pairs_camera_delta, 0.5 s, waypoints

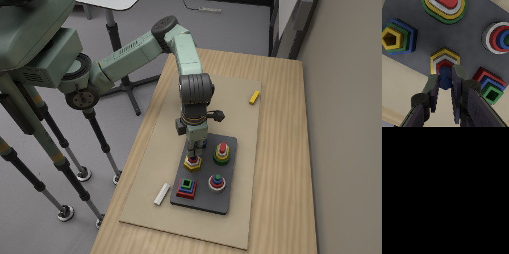R 6 64 828, -1 62 78, 29 75 -59, 15. Base. Camera 820, 0 -62 -79

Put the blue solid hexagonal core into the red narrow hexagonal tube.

position x=+0 y=+8 z=+10 grip=-7
